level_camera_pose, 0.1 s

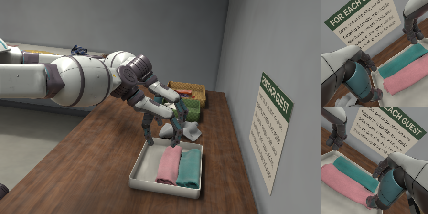R 47 459 953, 17 98 -3, 98 -17 -9, 58, tips 21 19 153, 30 97 154, 6 97 154. L 79 458 1134, 17 99 -3, -96 17 23, 58, tips 21 -19 153, 30 -97 154, 6 -97 154. Base. Camera 1402, 3 33 94, 100 -9 0
R512615488517598497598483491058t500500500i500500500m500500500 L520615533517599497404517523058t500500500i500500500m500500500 B500500500

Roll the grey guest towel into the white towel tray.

R512615489517598496598483491058 L520615534517599497404517523058t500500499 B488521500
